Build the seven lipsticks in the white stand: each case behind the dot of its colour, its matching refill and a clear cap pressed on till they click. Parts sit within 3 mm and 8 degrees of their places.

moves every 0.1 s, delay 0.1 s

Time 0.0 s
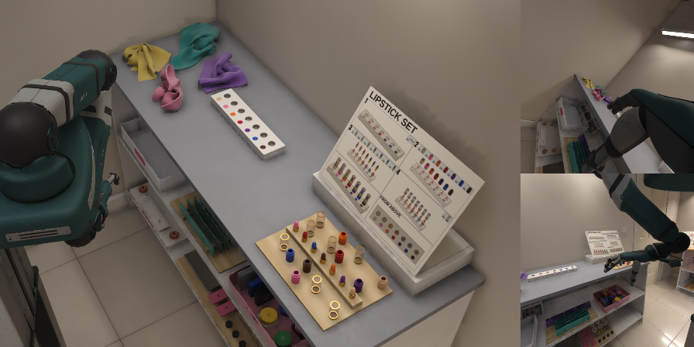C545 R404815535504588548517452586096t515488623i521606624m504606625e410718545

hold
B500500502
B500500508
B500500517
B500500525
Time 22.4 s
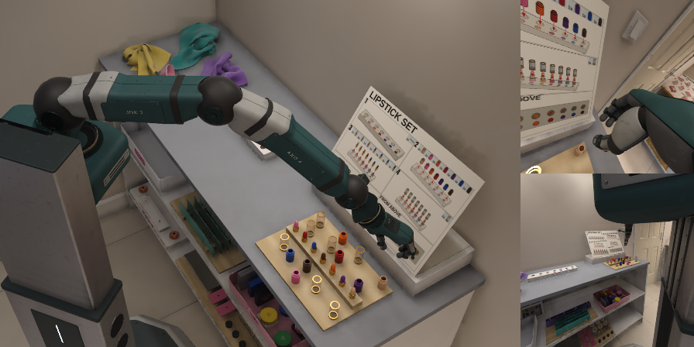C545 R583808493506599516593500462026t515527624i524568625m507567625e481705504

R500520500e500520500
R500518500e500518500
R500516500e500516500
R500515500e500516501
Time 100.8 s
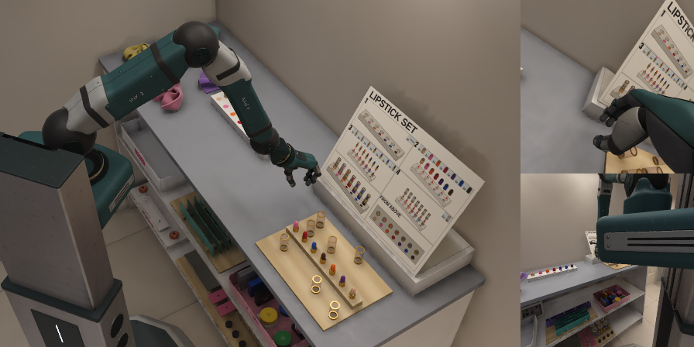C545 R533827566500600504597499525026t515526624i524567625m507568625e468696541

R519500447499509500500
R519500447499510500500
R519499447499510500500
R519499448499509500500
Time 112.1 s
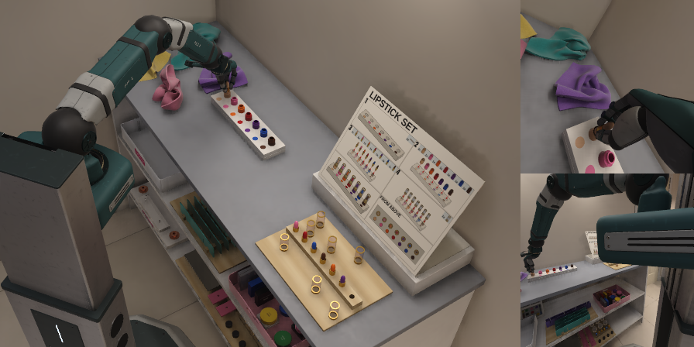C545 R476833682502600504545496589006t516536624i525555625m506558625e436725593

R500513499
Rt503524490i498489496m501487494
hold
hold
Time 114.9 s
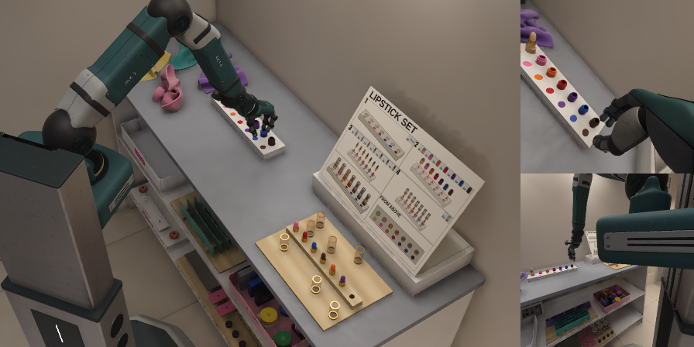C545 R505822614501600501576498565026t515526624i524567625m506567625e452693565

R524503448499511500500
R524504448499511500500
R524503448499511500500
R524503447500512500500
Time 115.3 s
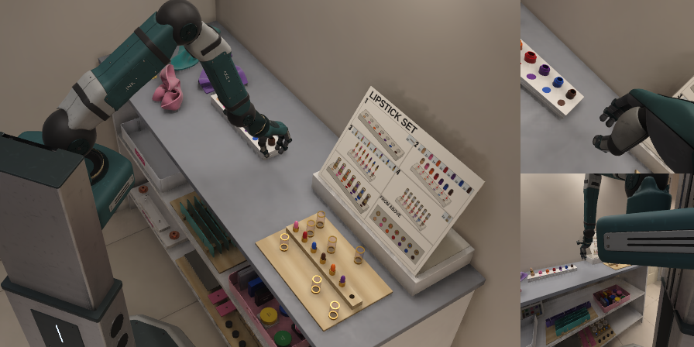C545 R515823592501600501586499552026t515526624i524567625m506567625e458691555

R524503447500512500500
R523504448499511500500
R523503447499511501500
R524503447499512500500
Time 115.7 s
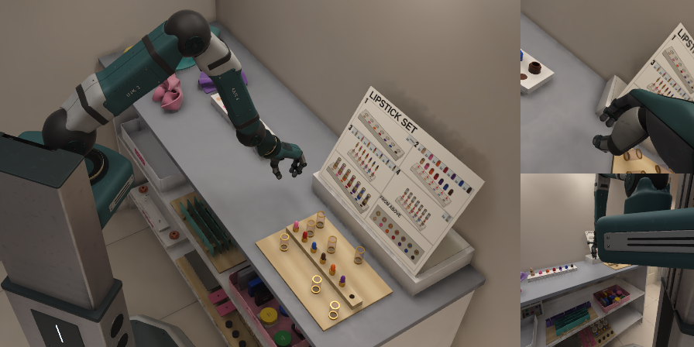C545 R523824574501600501592499538026t515526624i524567625m506567625e464692545

R524503447500512500500
R523503448500511500500
R522503449499511500500
R519503456499509500500
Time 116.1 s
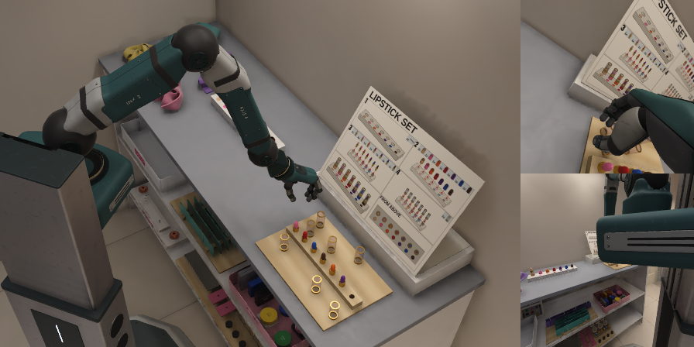C545 R533826550500600500598500520026t515526624i524567625m506567625e468693534

R515503465500507500500
R509505478500504500500
R504506489500502500500
R501505495
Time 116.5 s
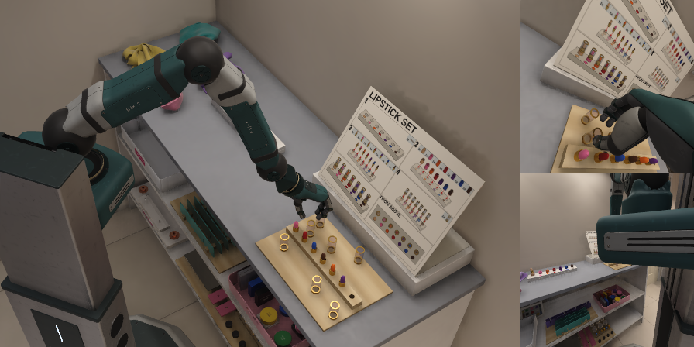C545 R538827538500600500599500512026t515526624i524567625m506567625e471696526

hold
hold
hold
R501505499500500500500
R502511499
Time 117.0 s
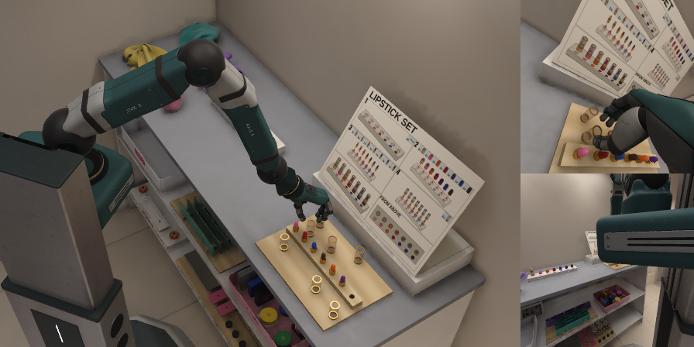C545 R538828537500600500599500511026t515526624i524567625m506567625e472697526

R502513499
R501512500
R500508500
R500505500
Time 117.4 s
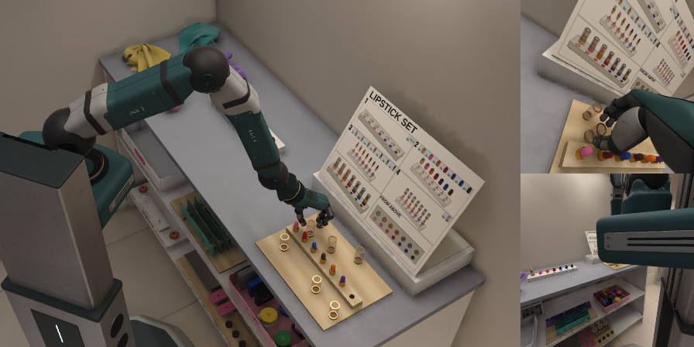C545 R539834537500600500599500511026t515526624i524567625m506567625e474701526

R500502500
hold
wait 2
Rt500504500i500496500m500495500
hold
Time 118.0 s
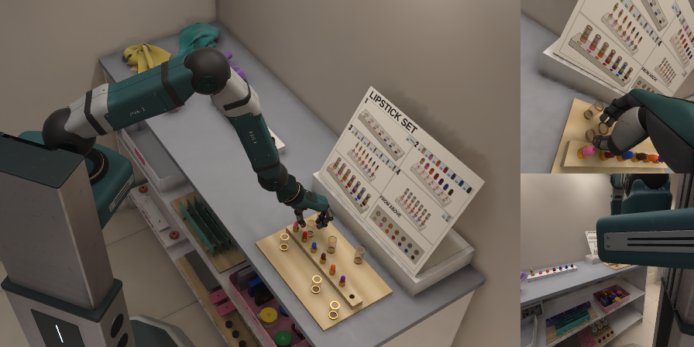C545 R539834537500600500599500511026t515526624i524567625m506567625e474702526

Ri500496501m500495500
Rt500503501i500496501m500495500
Rt500498500i500495500m500495500
Rt499500500i500497499m500499499
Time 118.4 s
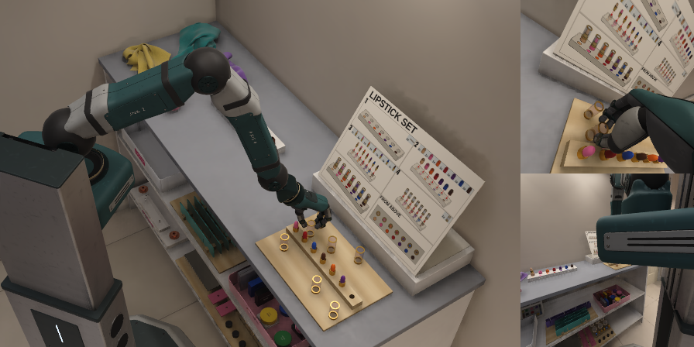C545 R539834537500600500599500511019t515529624i524564626m506562626e474702526

Rt500509497i499496498m500497498
Rt502519495i498494498m500495497
Rt503523493i498491497m500492496
Rt502520493m500491496
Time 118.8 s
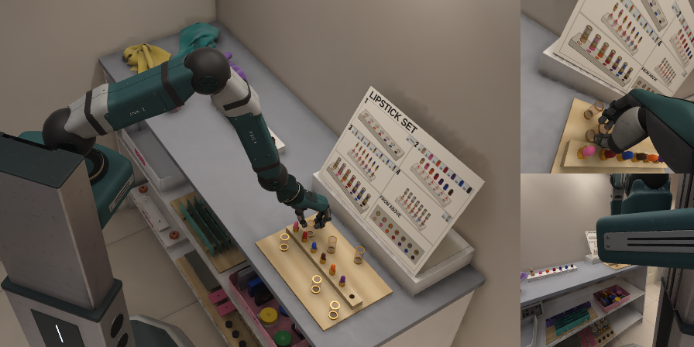C545 R539834537500600500599500511015t515530624i524561625m506560625e474702526

R500497502i498488496m499490496
R498493505500499500500
R494491513500497500500
R489492523500495500500
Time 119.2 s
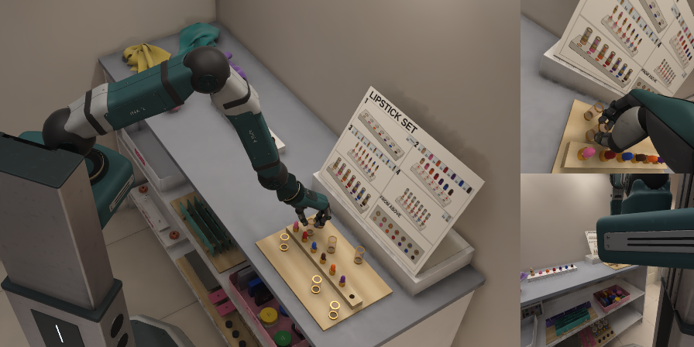C545 R539834537500600500599500511014t516532624i524562626m506560625e474701526

R484493535500493500500
R481493545500490500500
R478493551500489500500
R477492553500488500500
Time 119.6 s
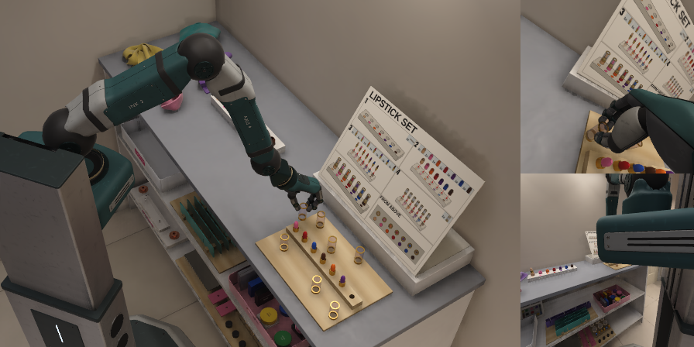C545 R533830551500600500598500522014t516532624i524562626m505559625e471697533

R476492553500488500500
R476492553501488500500
R476492554501489500500
R476492554501489500500
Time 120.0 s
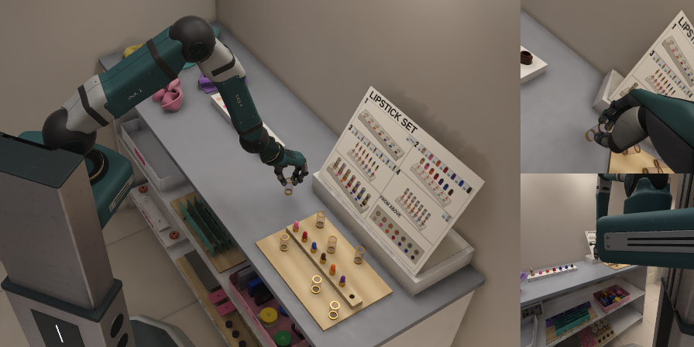C545 R524827572501600500592500538014t516532624i524562626m505559625e465694544

R476493554500488500500
R476492554500488500500
R476492554500489500500
R476492554501489500500
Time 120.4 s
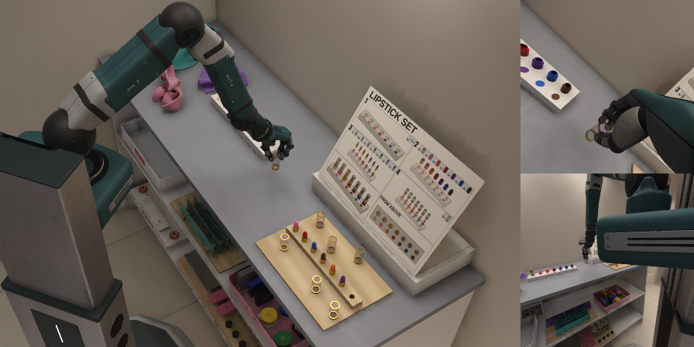C545 R515824594501600500585499553014t516532624i524562626m505559625e459692555

R475492553501489500500
R475492553500489500500
R476492553500490500500
R476492553501490500500
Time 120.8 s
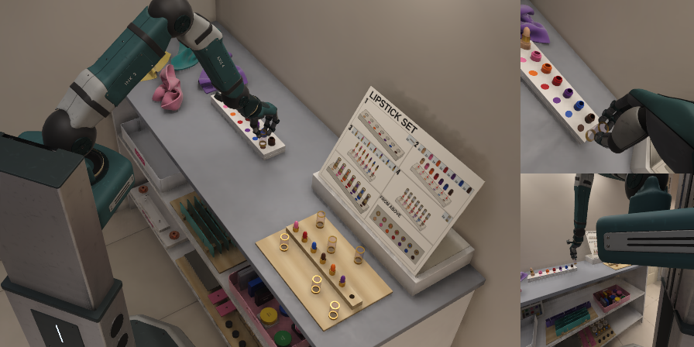C545 R505820616501600500575499566014t516532624i524562626m505559625e452692564

R475492553501490500500
R475492552500490500500
R476493552500491500500
R476492553501491500500
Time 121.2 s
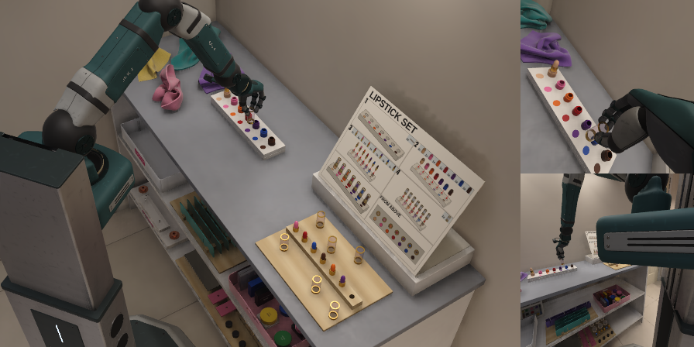C545 R496817637501600500565499576014t516532624i524562626m505559625e445694573

R475492553501492500500
R475492552501492500500
R476492552501492500500
R476492552501492500500
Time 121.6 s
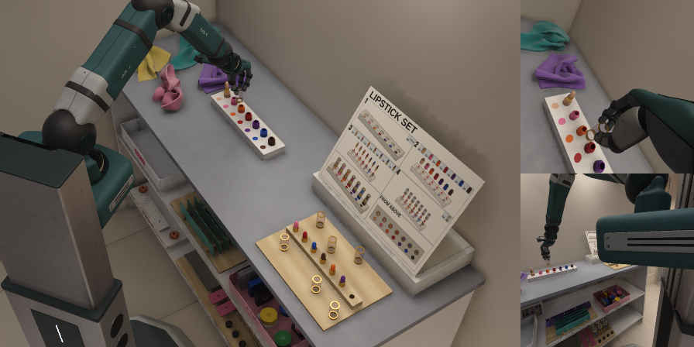C545 R487814659501600501555499584014t516532624i524562626m505559625e440699581

R478494547501493500500
R482496538501495500500
R488499526501497500500t500518494m500492497
R493504513
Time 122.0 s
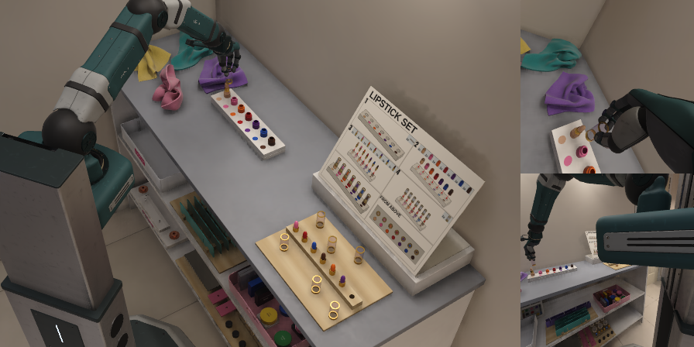C545 R478811679501600501546499589014t516532624i524562626m505559625e435707588

R497506504500499500500
R499504501
hold
R500501500501500500500
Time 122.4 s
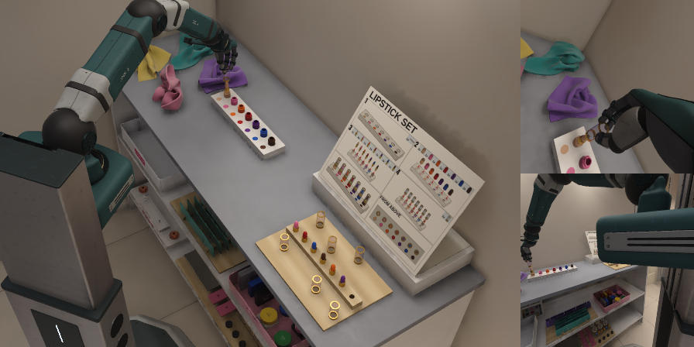C545 R477813682501600501545499589014t514532624i524561626m506560625e434710589

hold
hold
hold
R500504499
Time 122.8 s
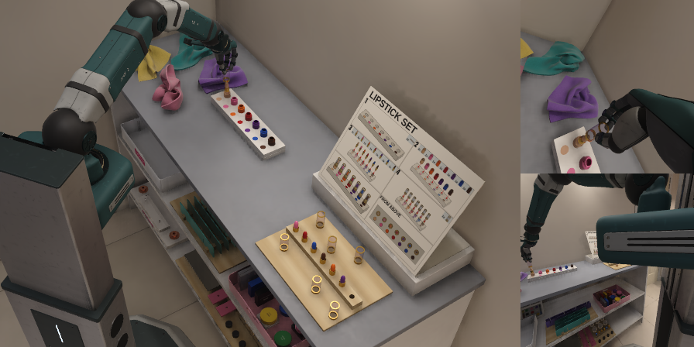C545 R477813682501600502545498589014t514532624i524561626m506560625e434711589

R501509499
R501513499t503518494i498488496m500491496
R501514500501500500500
R500514500
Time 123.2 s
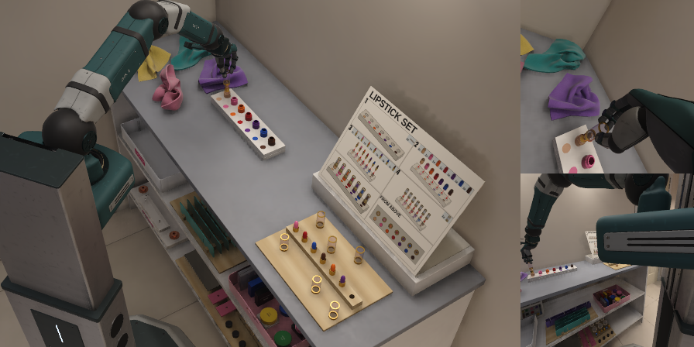C545 R477817682501600502545498589014t514532624i524561626m506560625e435713590

R500513500
R500511500500500500500
R500511500
R500510500
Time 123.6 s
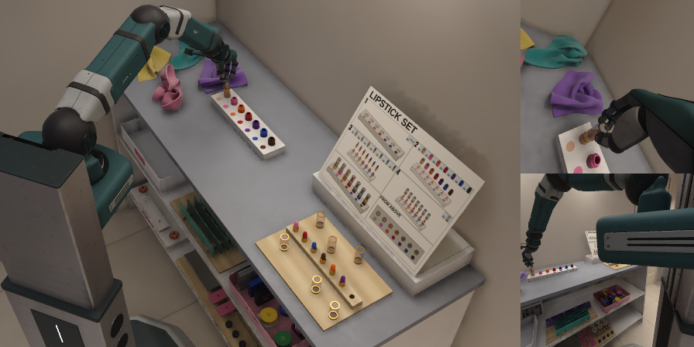C545 R477822682501600502545498589014t515532624i525561626m506560625e435716591

R500509500
R500508500
R500508500
R500508499
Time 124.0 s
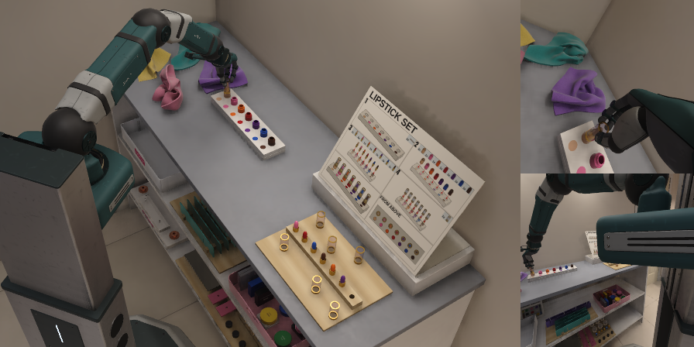C545 R477826682501600502545497589014t515532624i525561626m506559625e436719592

R500510499
hold
hold
R499504499t502514496i498491497m500494497
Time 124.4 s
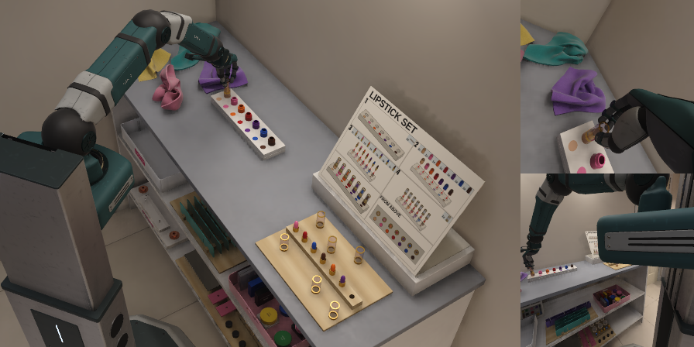C545 R477826682501600503545497589013t515532624i525561625m506559625e436720592

R499501499t501505499i499497499m500498499
R500499499t500499500i500501500m500501500
R500498499t500497500i500503500m500503500
R500493499t500496500i500504500m500504500
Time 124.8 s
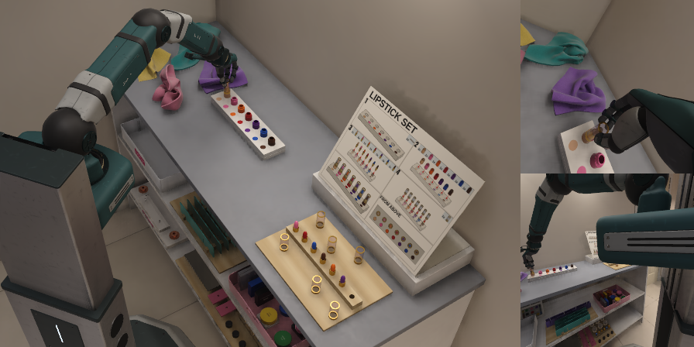C545 R477826682501600502545498589017t515530624i525562626m506561625e436719592

R501487497
R505485486500502500500t500499500i500504500m500504500
R510487474500503500500
R515492461500505500500i499501500
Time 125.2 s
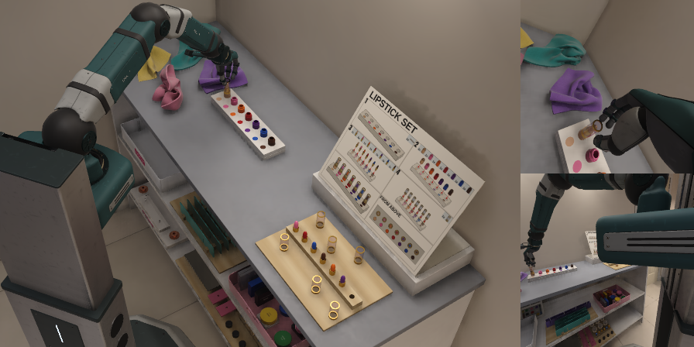C545 R478821678501600502547497588024t515527624i525567626m506565625e436714590

R518497452499506501500m501501500
R520501448499507501500
R520502448499508500500
R520503448499508500500
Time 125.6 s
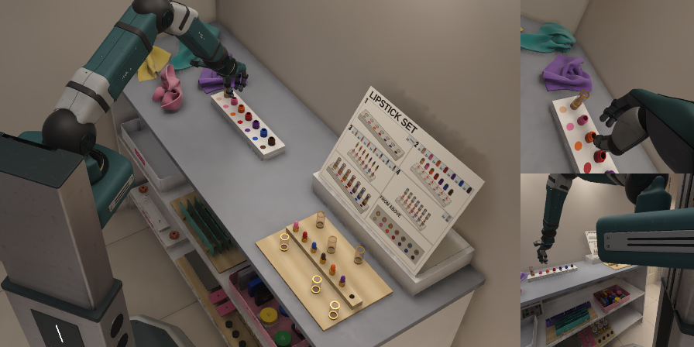C545 R485820659501600502555498584025t515527624i524567626m507567625e439703583

R521503448499508500500
R521503447499509500500
R521503446499509500500
R521503447499509500500
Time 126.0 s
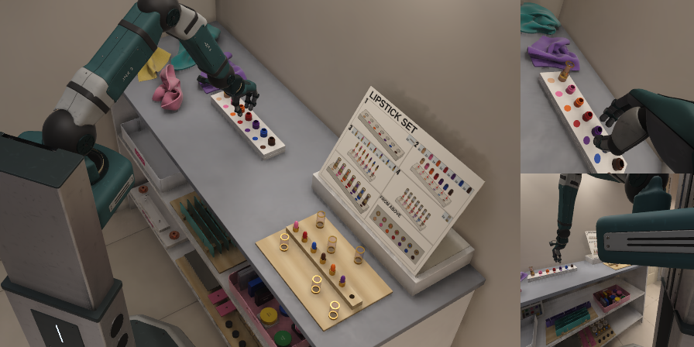C545 R493821637501600502564498576025t515527624i524567626m507567625e445696575

R521503447499510500500
R521503447499510500500
R520503447499510500500
R521503447499511500500
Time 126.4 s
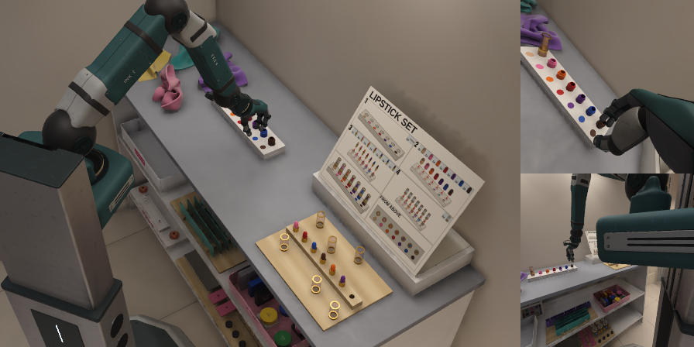C545 R501822615501600501574498567025t515527624i524567626m507567625e450692566

R521503446499511500500
R521503446499511500500
R521503447499512500500
R521503446500512501500
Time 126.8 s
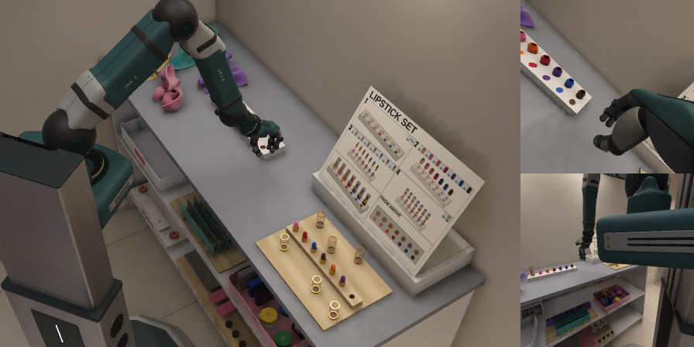C545 R508823593501600501584499554025t515527624i524567626m507567625e456690557

R521502446500512500500
R520502446499512500500
R520503446499512500500
R521503445499512500500
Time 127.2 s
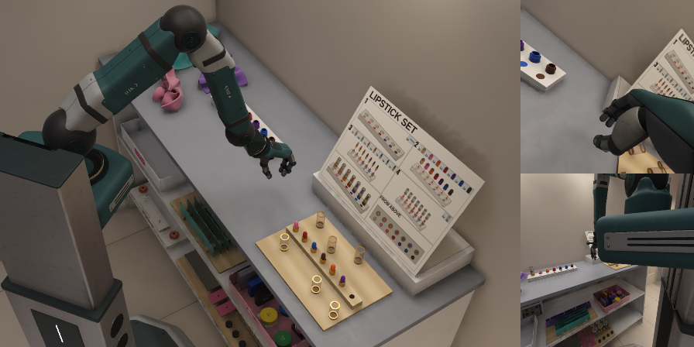C545 R516824571500600501592499538025t515527624i524567626m507567625e462690546

R521503446499512500500
R520502446500512500500
R519502447500512500500
R517503454500510500500
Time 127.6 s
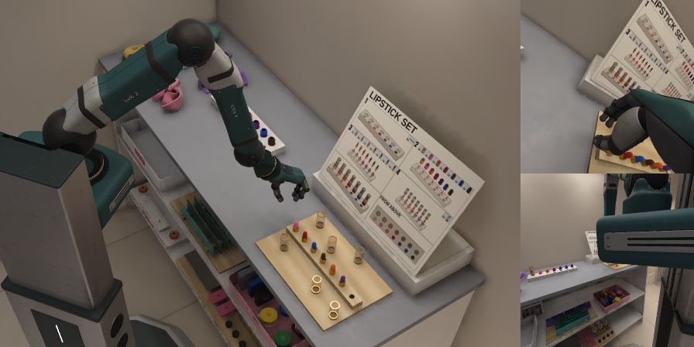C545 R524825550500600500598500522025t515527624i524567626m507567625e466690534

R513504464499508500500
R508505477
R504505488499502500500
R501504495500501500500
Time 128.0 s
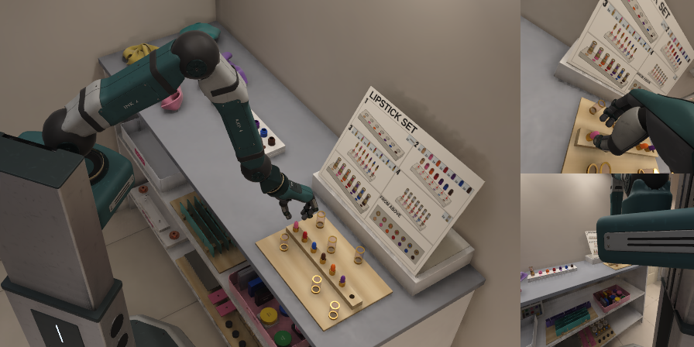C545 R529827537500600500599500512025t515527624i524567626m507567625e469692526

R500503498
R500501499
hold
hold
hold
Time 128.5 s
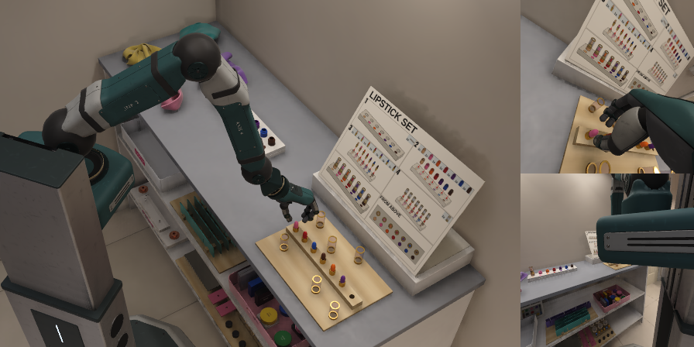C545 R529828536500600500599500512025t515527624i524567626m507567625e470693526

R500509501
R500518502
R500522501
R500520500
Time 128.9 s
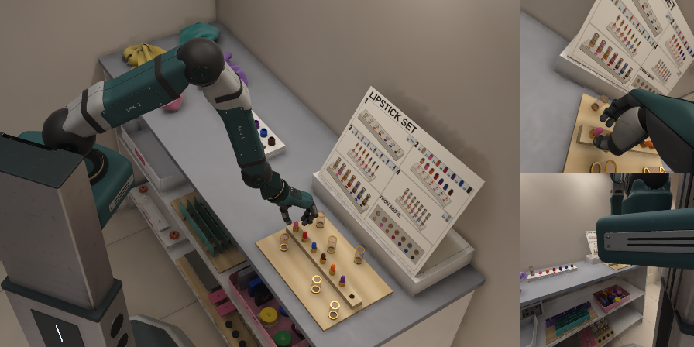C545 R529833537500600500599500512025t515527624i524567626m507567625e471696526

R499515500
R500508500
R500503500
hold
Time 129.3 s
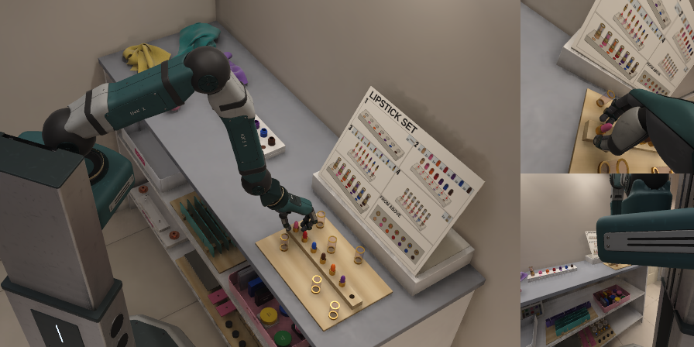C545 R529838537500600500599500512025t515527624i524567626m507567625e474702526

hold
Rt500504501i500494500m500496501
R500500501
Rt500505500i500494500m500495500
Rt500506500i500494500m500494500
